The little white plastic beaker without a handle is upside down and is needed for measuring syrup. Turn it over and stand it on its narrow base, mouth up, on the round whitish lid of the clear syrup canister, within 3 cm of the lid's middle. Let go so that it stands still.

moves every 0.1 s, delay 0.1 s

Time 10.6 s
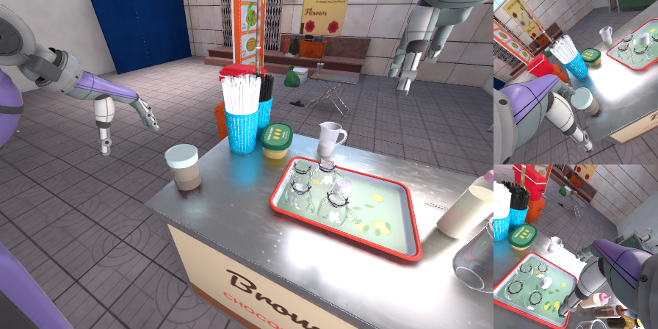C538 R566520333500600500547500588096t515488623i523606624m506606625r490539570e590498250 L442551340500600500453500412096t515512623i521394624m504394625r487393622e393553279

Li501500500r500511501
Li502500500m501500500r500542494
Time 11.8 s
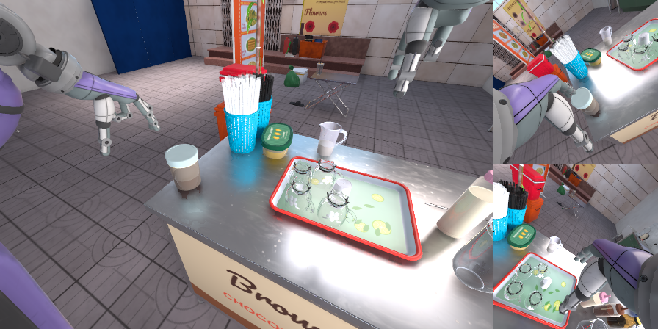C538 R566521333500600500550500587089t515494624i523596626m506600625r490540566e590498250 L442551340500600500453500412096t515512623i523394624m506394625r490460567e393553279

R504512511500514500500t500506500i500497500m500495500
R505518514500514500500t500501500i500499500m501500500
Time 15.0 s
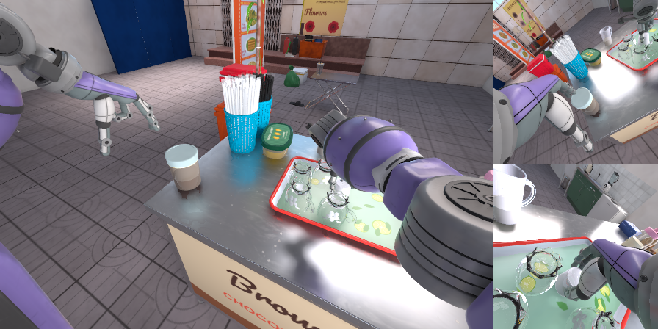C538 R574599354500600500598500520042t515516625i524573626m506573626r490540566e555540273 L442551340500600500453500412096t515512623i523394624m506394625r490460567e393553279

R500499500i500494500 Lt500497501i500506501m500503500
R500496500t500504499i500499499m500497499 L501500500499500498500t500492501i500508501m500508500
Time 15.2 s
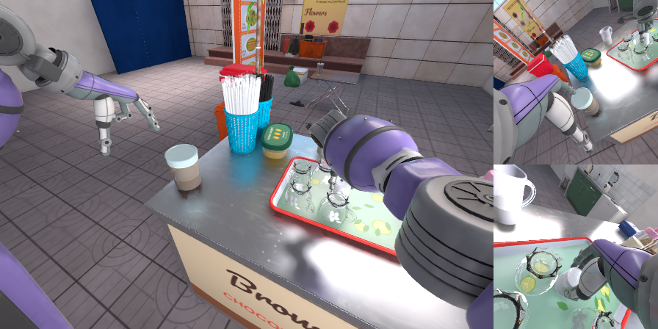C538 R574599354500600500598500520042t515515625i524571626m506573625r490540566e555540273 L442551340500600500453500412096t515512623i523395624m506394625r490460567e393553279

R500491500t500510499i500498499m500495500r500500498 L503500501499499495500t500488501i501507501m500512500
R500483499t500508499i500500499m500497500r500500497 L505501501497498491500t500494500i501505500m500505500
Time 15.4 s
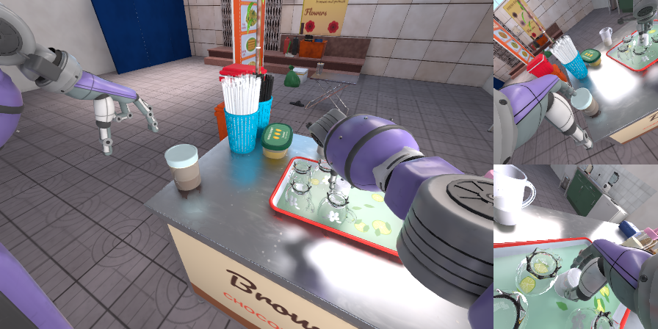C538 R574598354500600500598500520041t515515624i524570625m506572625r490540566e555540273 L443551340502600499453500412091t515507624i523402625m506399625r490460567e393553279

R500476499500500502500i499498500r500500497 L508502501496497487500t500496500i500504500m500505500
R499467499500500507500t500505500m500497499r500500497 L511503502495496483500t500496501r500500499
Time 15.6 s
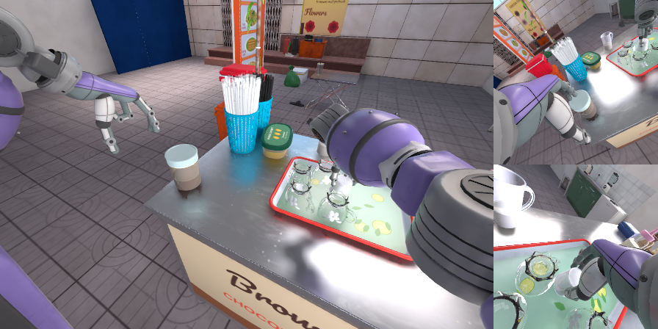C538 R574594354500600501598500520040t515516624i524571625m506572626r490540564e557538273 L444551340509600497454502411083t515502624i524405626m506404625r490460567e393554279

R497464499500500512500t500506500m500496499 L515503503495496482500t500498500m500502500
R495463499500500516500i500497499r500501498 L519504503495496482500t500496500i500501500
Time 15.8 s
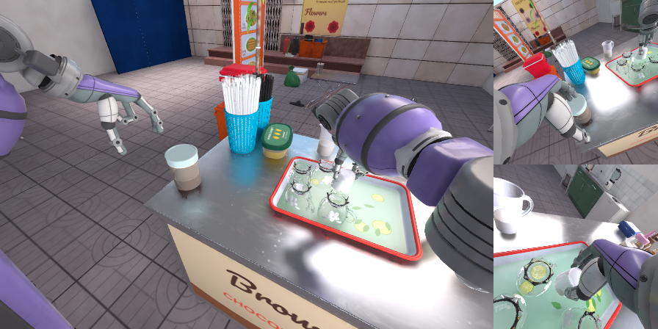C538 R573587353494600501598506520040t515516625i524571626m506572625r490540562e560534273 L447552340522597494457504410079t515500625i523406625m506406625r490460566e394557279

R494465498500501518500t501507499r500501498 L522505503495496482500t500493500i500503500m500502500r500499498
R491466497500501520500 L525505504495496482500t500501500i500501500m500501500r500500501
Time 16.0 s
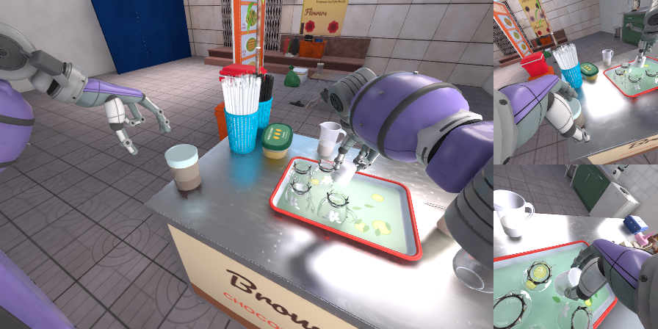C538 R571580353482598501596518520040t515516625i524571625m506572625r490541561e563530272 L452553341534594491461506408076t515498625i523407625m506406625r490460566e395560278

R487471496500501520500 L527505504495496482500r500500501
R483476495500501520500 L528506503495496482500i500499500
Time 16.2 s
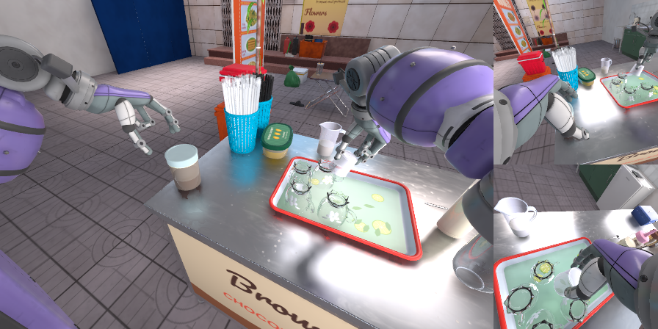C538 R569573353468595501593531519040t516517625i524571625m506572625r490541560e564526272 L458553342546588489464508407074t515497625i523408625m506407625r490460566e397564278

R481479494500501520500 L528506503495496482500
R478483494500500520500e512491495 L527506503495495482500
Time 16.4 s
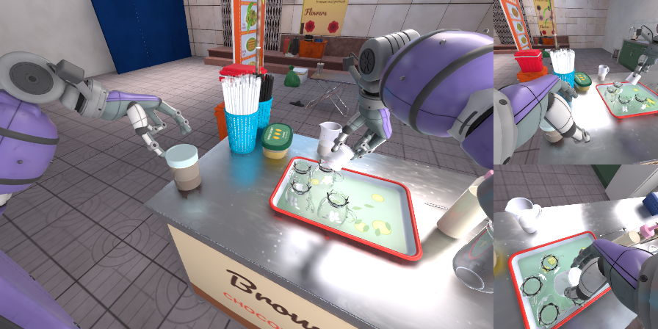C538 R565567351454589502588544518040t516517625i524571625m506572625r490541560e566523271 L464554342558581487468508406077t515499625i523407625m506407625r490460566e399567278

R475486493500500519500e514493494 L527506503495495482500
R472488492500501520500t500507499m500495499r500501499 L528506503495496481500
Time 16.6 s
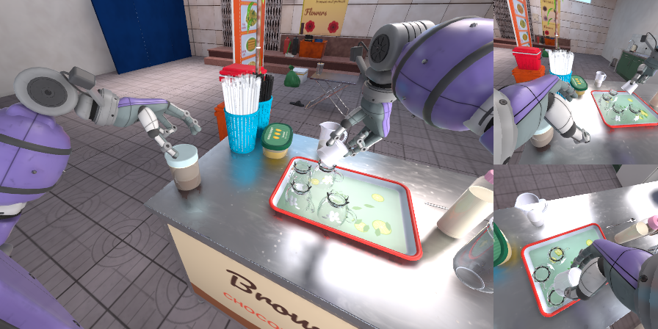C538 R559564350442582502581556518040t516517625i524571625m506572625r490541560e568522270 L470555343568572487472509404077t515499625i523407625m506407625r490460566e401572277

R470491492500501520500 L528505502495496482500
R468495492500501521500t500508499i499496500r500501498 L528507502495496482500
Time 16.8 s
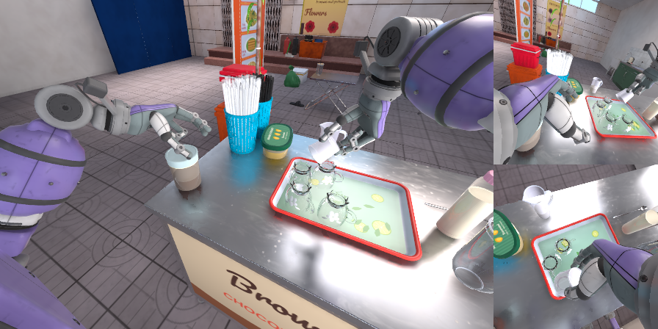C538 R548566355434576502575564518040t516517625i524571625m506572625r490541560e566526275 L469560350575564487475509404077t515499625i523407625m506407625r490460566e399581283

R467495492500501520500 L527505502495496482500
R467497492500501520500m500495498 L527505501495496481500
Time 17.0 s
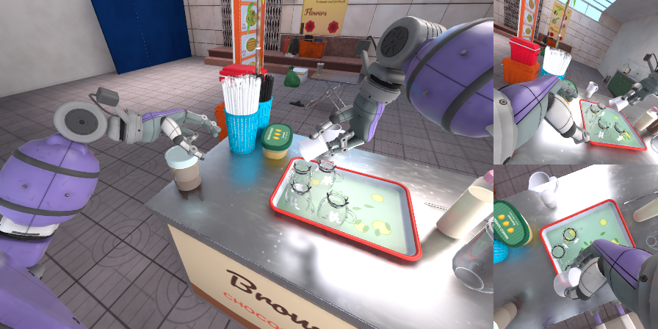C538 R539564353422562503562577517040t516516624i524571626m506572626r490542558e569528273 L476562350585551487480508402077t515499625i523407625m506407625r490460566e403586281

R467499493500500520500i500497499 L526505500495495482500
R468500493500500521500 L525504499495495482500
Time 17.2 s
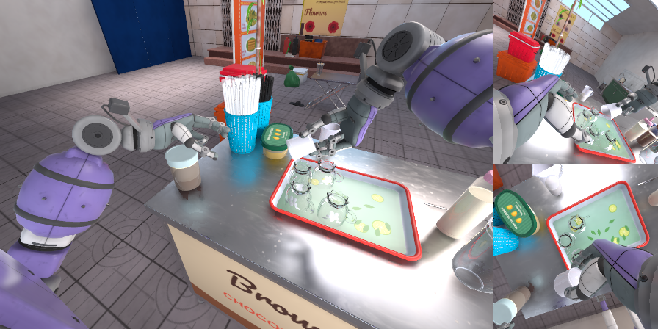C538 R532563352414551504551585517040t516516624i523570626m506572625r490542558e572532272 L482562350592538487484507402077t515499625i523407625m506407625r490460566e407591280

R470501494500501520500 L522504499495496482500
R473502495500501520500 L519504499495496482500
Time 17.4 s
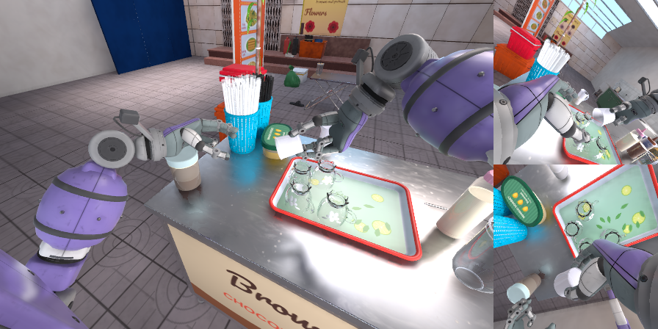C538 R527563351409541504541590517040t516516624i524570625m506572625r490542558e574536271 L486562350595529489487505401077t515499625i523407625m506407625r490460566e413597277

R476503496501501520500 L516504499495496483500
R483503497501501519500 L513503499496497486500
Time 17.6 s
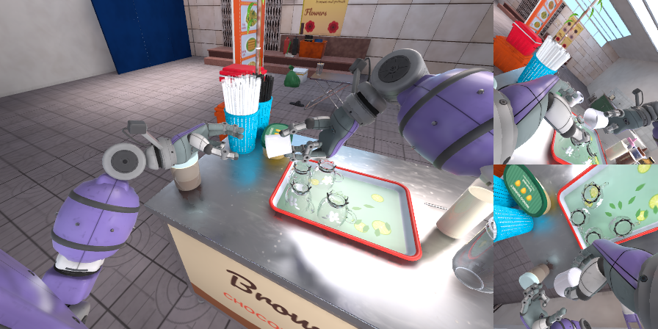C538 R519562349403524505524595517040t516516624i524570625m506572625r490542558e575541270 L491562350599513492491503400077t515499625i523407625m506407625r490460566e419601274

R489503498500500517500 L510502500497498490500
R493502500500500513500 L507501500
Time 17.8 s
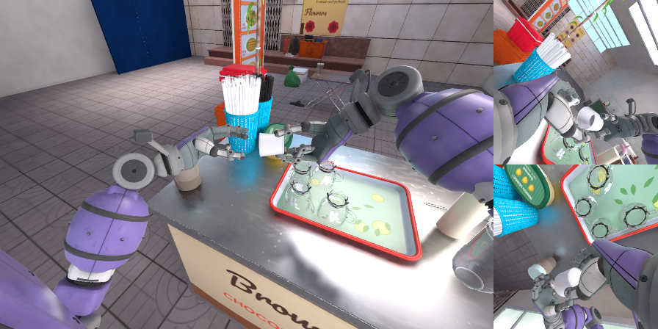C538 R517562349401514506515597518040t516516624i524570625m506572625r490542558e576547269 L494563350600505493493501400077t515499625i523407625m506407625r490460566e423605271

R496502501500500509500 L504500500500499498500
R498501500 L502500500
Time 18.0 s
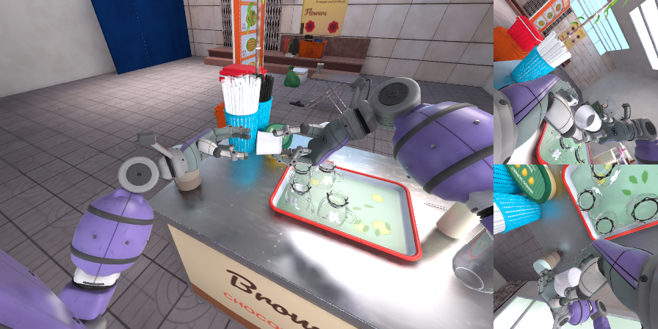C538 R515562349400502506503598517040t516516624i524570625m506572625r490542558e576551268 L495563350600501494494500400077t515499625i523407625m506407625r490460566e426606270

L501500500500500500500
L500500500
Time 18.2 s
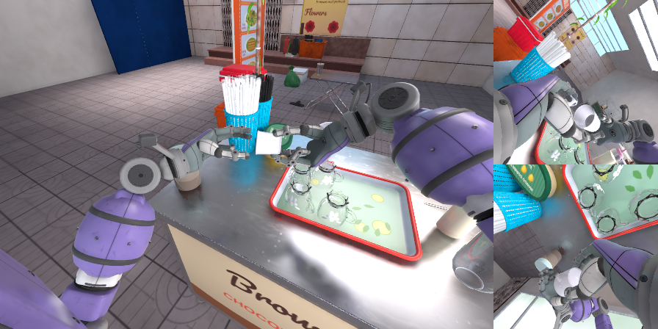C538 R515562349400500506501598517040t516516624i524570625m506572625r490542558e576552268 L496563350600500494494500400077t515499625i523407625m506407625r490460566e426606269

hold
Lt500498500i500502500m500503500
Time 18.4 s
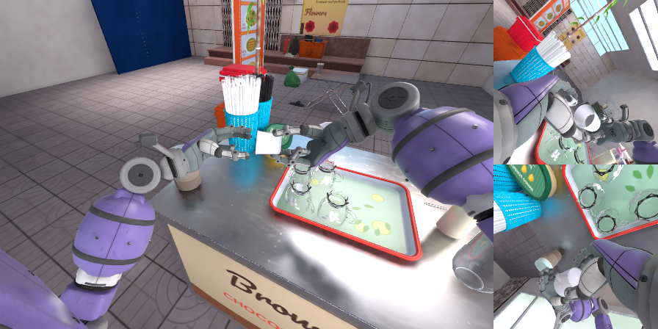C538 R515563349400500506501598517040t516516624i524570625m506572625r490542558e576552268 L496563350600500494494500400077t515499625i523407625m506407625r490460566e426606270

L503499500500502501500t500496500i500505500m500505500
L507499501500503502500m500505500
L514498501500504502500t500496500i500505500m500505500
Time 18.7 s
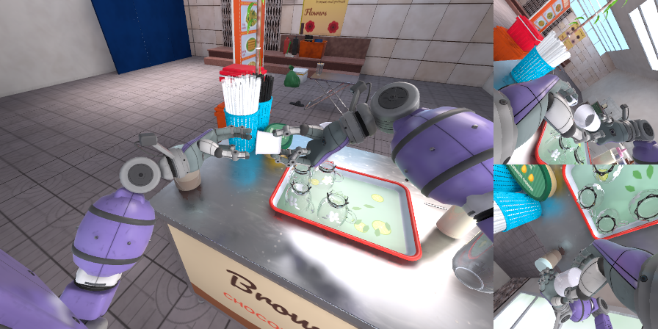C538 R515563349400500506501598517040t516516624i524570625m506572625r490542558e576552268 L496563350600500493493500400073t515498625i523409625m506410625r490460566e426606270

L519498500500503502500t500496500i500505500m500505500
L518498499500502501500t500496500i500505500m500505500
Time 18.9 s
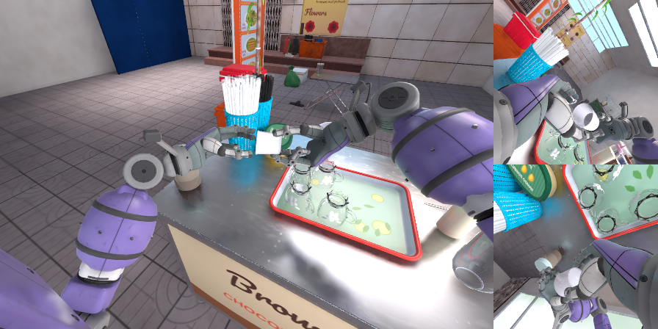C538 R515563349400500506501598517040t516516624i524570625m506572625r490542558e576552268 L499562350599502490490500400068t515495625i523412625m506413625r490460566e427605273

L514499499t500496500i500505500m500505500
L507500499t500496500i500505500m500505500
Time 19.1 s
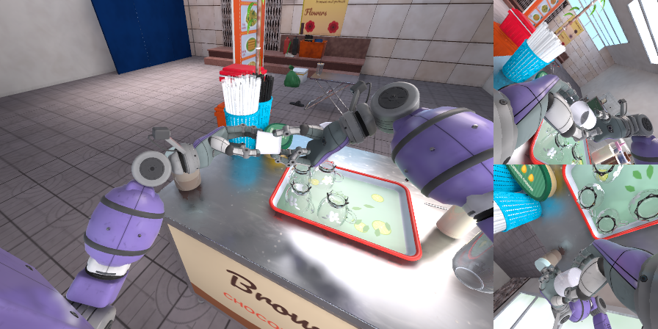C538 R515563349400500506501598517040t516516624i524570625m506572625r490542558e576552268 L503562350599503489489500401062t515493625i523416625m506416625r490460566e428605274

Lt500496500i500505500m500505500
L500500500t500496500i500505500m500505500
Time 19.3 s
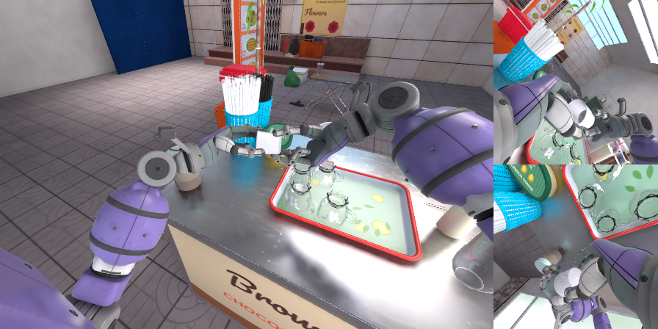C538 R515563349400500506501598517040t516516624i524570625m506572625r490542558e576552268 L505562350599503488488500401057t515491625i523419625m506419625r490460566e429605275

Lt500496500i500505500m500505500
Lt500496500i500505500m500505500
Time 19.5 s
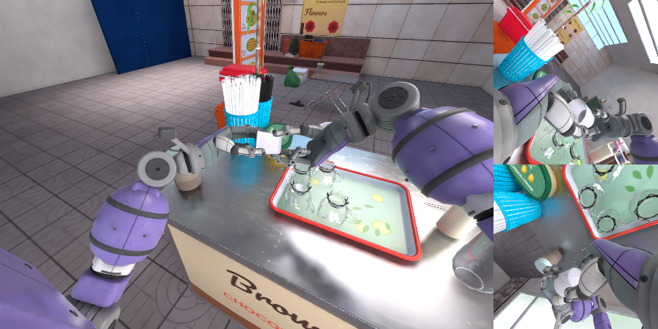C538 R515563349400500506501598517040t516516624i524570625m506572625r490542558e576552268 L505562350599503488488500401051t515488625i523422625m506422625r490460566e429605275

Lt500496500i500505500m500502500
Rt499506499i500498500m500496499 Lt500498500i500501500
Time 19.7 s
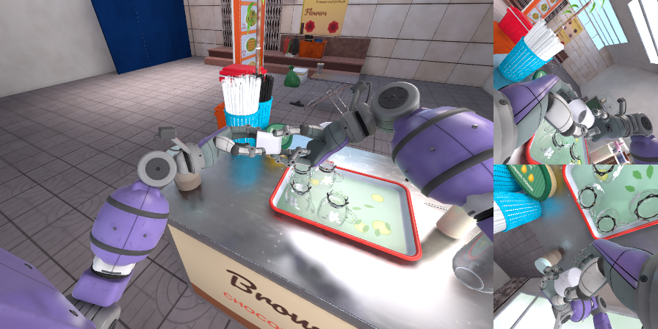C538 R515563349400500506501598517040t516516624i524570625m506572625r490542558e576552268 L505562350599503488488500401047t515487625i523425626m506425626r490460566e429605275

Rt500502500i500499500m500499500 Lt500493499i500502499m500503499r500500498
Rt500499500i500501500m500501500 Lt500492499r500500497
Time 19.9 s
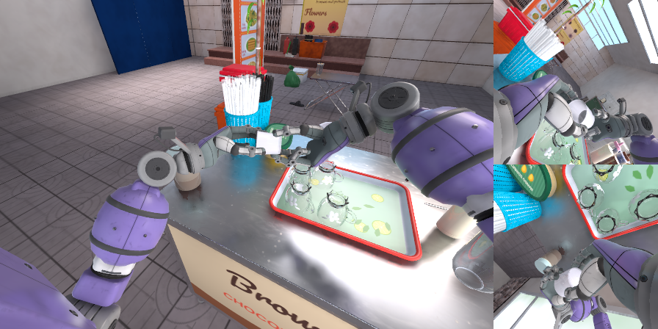C538 R515563349400500506501598517040t515516624i524570625m506572625r490542558e576552268 L505562350599503488488500401047t515487625i524425626m506425626r490460566e429605275

Rt500499500m500501500 Lt500491499i500504499m500505499r500500497
Rt500498500i500502500m500502500 Lt500492499r500500497
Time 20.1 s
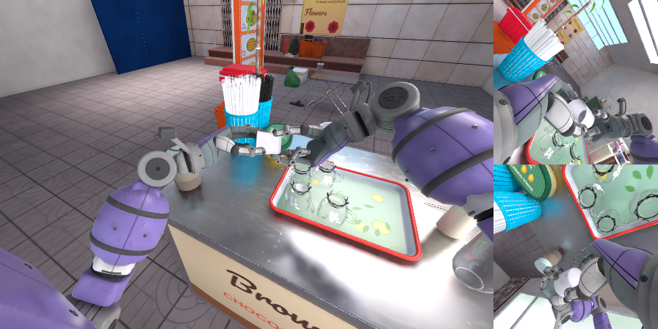C538 R515563349400500506501598517042t516515625i524571625m506573625r490542558e576552268 L505562350599503488488500401046t515486624i524425625m506425625r490460564e429605275

Rt500498500i500503500m500503500 Lr500500497
Rt500495500i500508500m500507500r500499501 Li499504500r500500497
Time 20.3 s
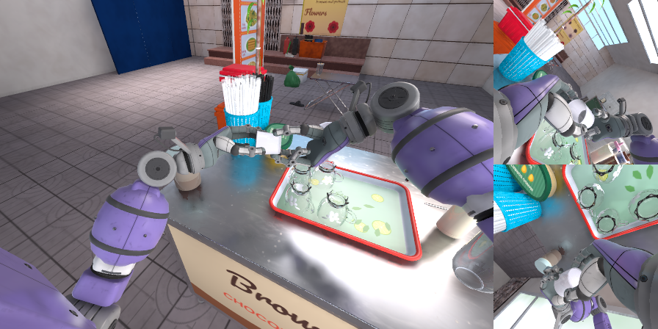C538 R515563349400500506501598517044t515514625i524572625m506574625r490542558e576552268 L505562350599503488488500401046t515486624i524425625m506425625r490460562e429605275

Rt500491500i500513500m500512500r500498504
Ri500512500m500511500r500499505 Lr500499498
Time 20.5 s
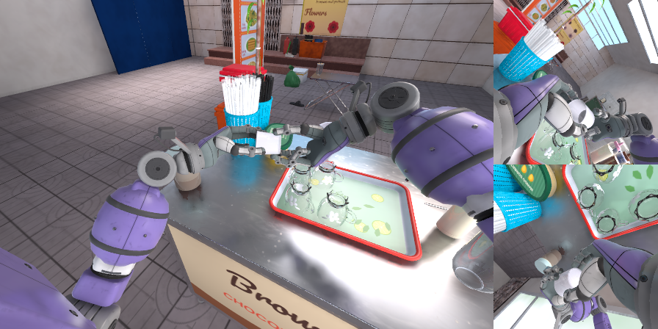C538 R515563349400500506501598517051t515511625i524577625m506578625r490542558e576552268 L505562350599503488488500401046t515486624i524425625m506425625r490460560e429605275

Rt500496500r500499506
hold
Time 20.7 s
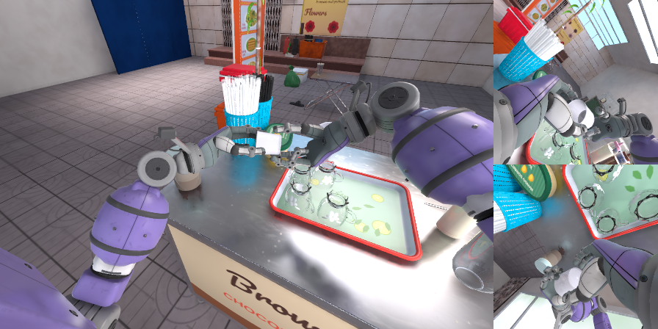C538 R515563349400500506501598517065t515506625i524586626m506586625r490541562e576552268 L505562350599503488488500401046t515486624i523425625m506425625r490459559e429605275

Rr500500503 Lt501492500r500499498
R501500500t500501500
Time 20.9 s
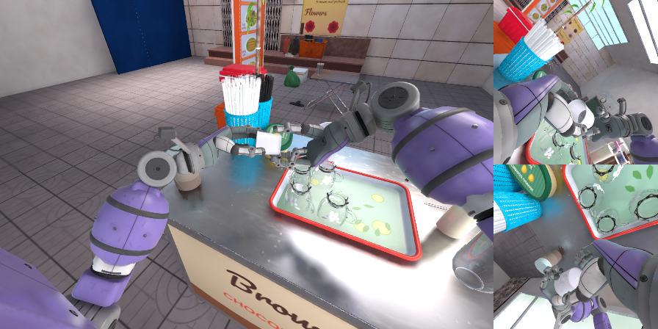C538 R515563349400500506501598517066t515506625i524587625m506587625r490540565e576552268 L505562350599503488488500401046t515486624i523425625m506425625r490459559e429605275

R505500499r500500501 L499500500
R510501498 L498500500500500501500
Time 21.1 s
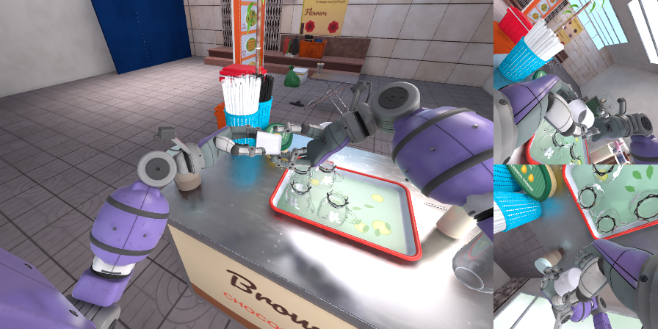C538 R515563349400500506501598517066t515506625i524587625m506587625r490541566e576552268 L505562350599503488488500401046t515486625i523426625m506425625r490458557e429605275

R520501497 L497500501500500502500
R529500497 L494499502501500504500
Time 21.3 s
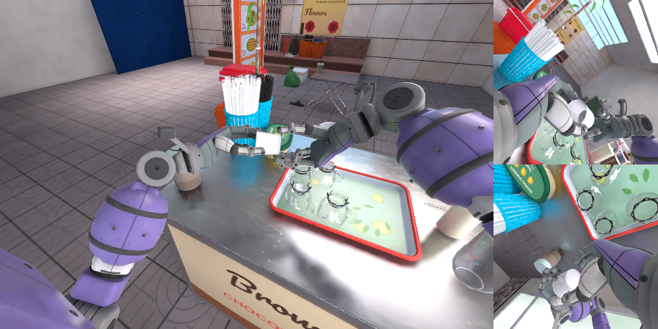C538 R517563348400500506501598517066t515506625i524587625m506587625r490540566e577552268 L504562350599503488488500401046t515486625i523426625m506425625r490458557e429605275

R536500496 L491498503501500509500e489493511
R539500495 L487497504502500514500
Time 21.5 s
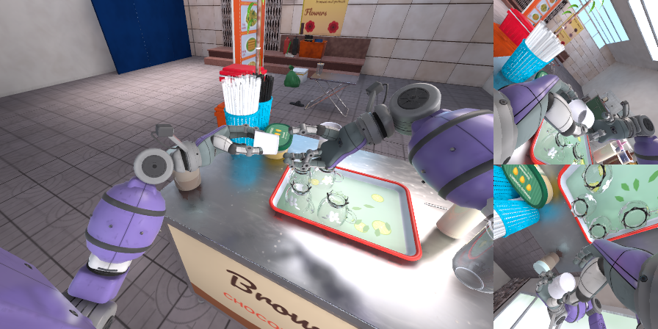C538 R524563348400500506501598517066t515506625i524587625m506587625r490540566e579552266 L503562350599507488488500401046t515486625i523426625m506425625r490458557e427604276

R539499496 L482496507502500517500
R536496496 L478495509502501519500
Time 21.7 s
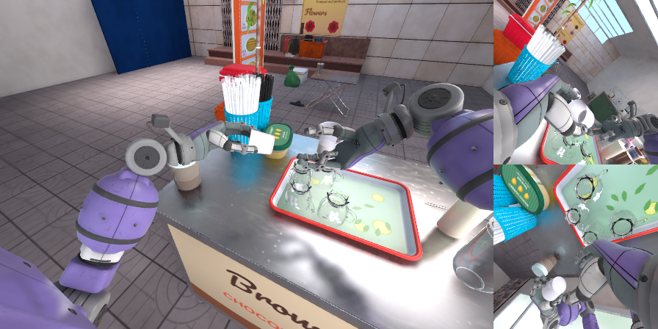C538 R539558340400500506501598517066t515506625i524587625m506587625r490540566e587547259 L506557345598519489489500401046t516486625i523426625m506425625r490458557e430597273

R530497497 L474496512502501520500
R524497497 L471496513503500519500
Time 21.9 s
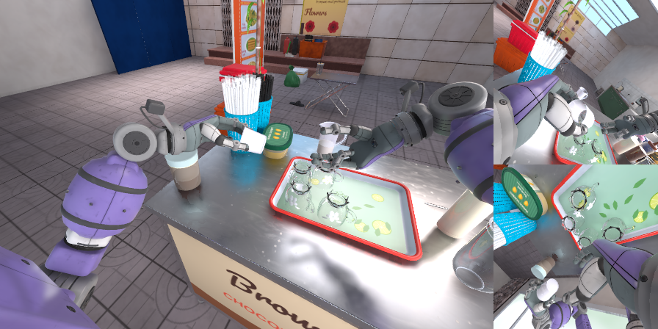C538 R546557340400500506501598517066t515506625i524587625m506587625r490540566e589545258 L501557347594532488488500401046t516486625i523426625m506425625r490458557e424592277

R517498498 L469496514503500519500
R511498499 L468497516503501519500
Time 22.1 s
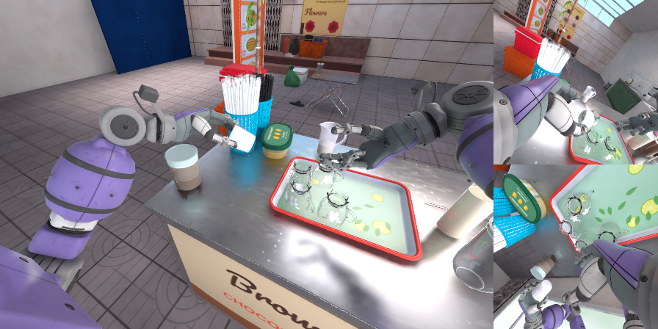C538 R551557339400500505501598517066t515506625i524587625m506587625r490540566e590544257 L494556350589545489488500401046t516486625i523426625m506425625r490458557e419586281

R505499500 L467497517503501520500
R502499500 L466498518503500520500
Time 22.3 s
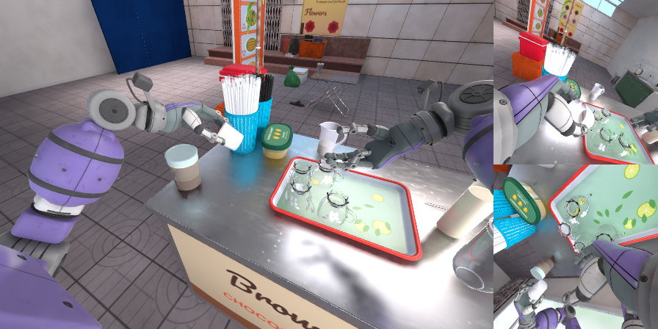C538 R553557339400500506501598517066t515506625i524587625m506587625r490540566e590543257 L489556352583554490487500401046t516486625i523426625m506425625r490458557e414579285

L466498517502500520500
L467499517502500520500
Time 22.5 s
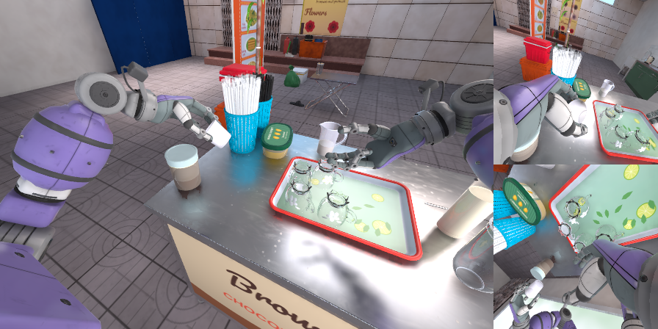C538 R553556339400500505501598517066t515506625i524587625m506587625r490540566e590543257 L480556357573568491487501401046t516486625i523426625m506425625r490458557e409572287

L468501517503500520500
L470503516503500519500
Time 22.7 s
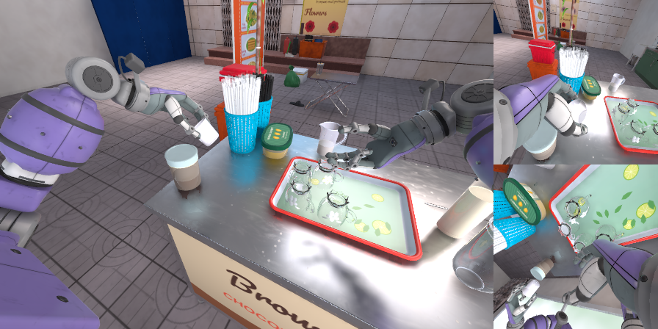C538 R553556339400500505501598517066t515506625i524587625m506587625r490540566e590543257 L474556360564576491487500401046t516486625i523426625m506425625r490458557e406565289

L472504515503500520500
L476506513503500519500
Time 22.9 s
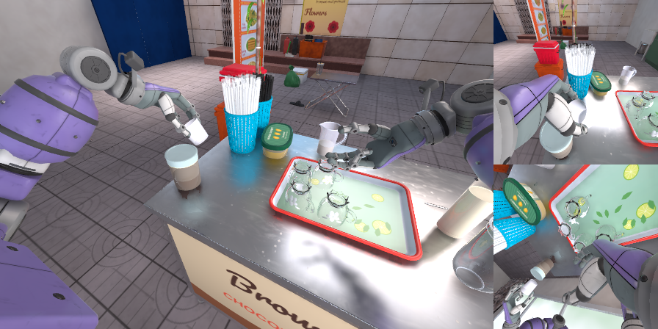C538 R553556339400500505501598517066t515506625i524587625m506587625r490540566e590543257 L466557364550586493487500401046t516486625i523426625m506425625r490458557e404559291

L479508511503500520500e497483505
L484510509502500519500
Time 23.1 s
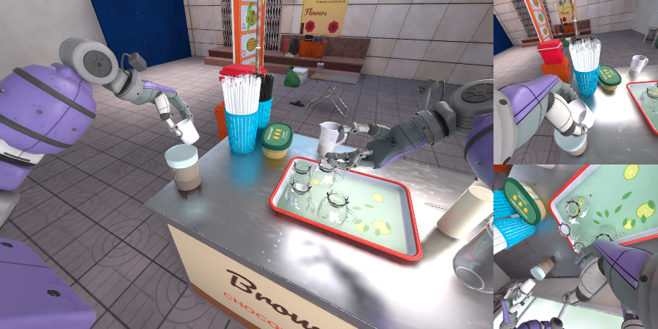C538 R553556339400500505501598517066t515506625i524587625m506587625r490540566e590543257 L460559367538593495486500401046t516486625i523426625m506425625r490458557e402554291

L490510507502500519500
R500500500 L493511505503501519500
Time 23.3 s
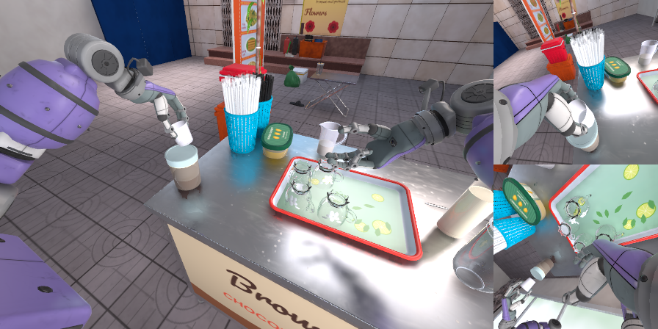C538 R553556339400500505501598517066t515506625i524587625m506587625r490540566e590543257 L457561368524597496486500401046t516486625i523426625m506425625r490458557e402552293

L497510503503501517500
L500509501502500513500
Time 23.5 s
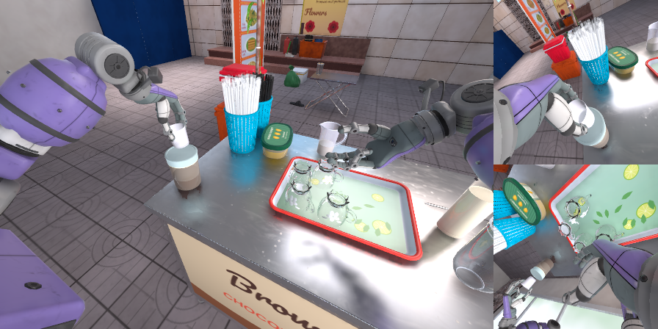C538 R553556339400500505501598517066t515506625i524587625m506587625r490540566e590543257 L455564369511599498486500401046t516486625i523426625m506425625r490458557e403550294

L501506500501500508500
L501504500501500504500
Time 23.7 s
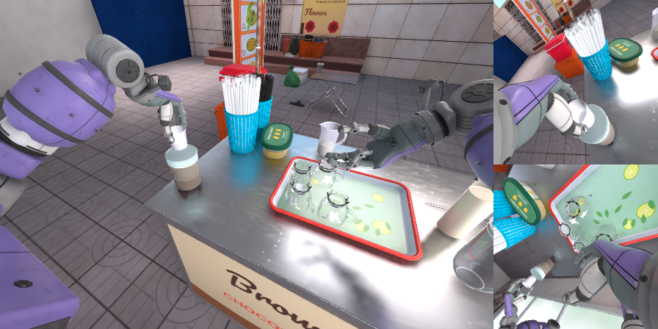C538 R553556339400500505501598517066t515506625i524587625m506587625r490540566e590543257 L455565370502600500486500401046t516486625i523426625m506425625r490458557e404550295

L500502500
hold
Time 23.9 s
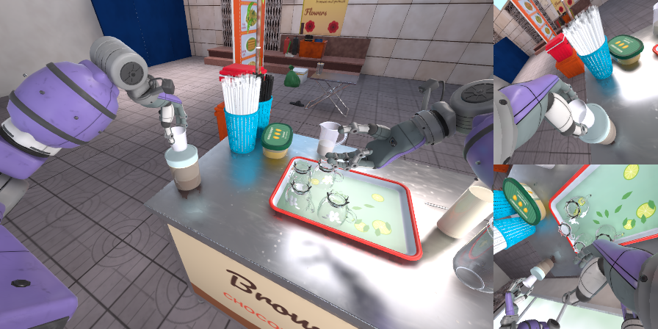C538 R553556339400500505501598517066t515506625i524587625m506587625r490540566e590543257 L455566370500600500486500401046t516486625i523426625m506425625r490458557e404550296

hold
L500502500499500500500
L500505500
